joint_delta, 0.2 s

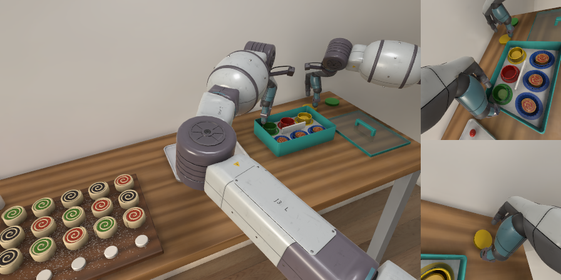R joints 134 47 -93 82 -117 76 -117, 940 -351 57, 0 0 -100, 90 -43 0, 48, tips 22 11 153, 21 105 155, 9 54 92. L joints 138 18 -93 71 98 -69 8, 877 -74 94, -14 14 -98, -68 70 20, 32, tips 22 -21 153, 22 -93 155, 9 -54 89. Torso joints 292. Camera 103 528 676, 73 -36 -58, -47 -88 -5

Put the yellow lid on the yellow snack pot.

R500500500500501500498501t500500500i500500500m500500500 L494550515500525504417499t500499500i500499500m500500503
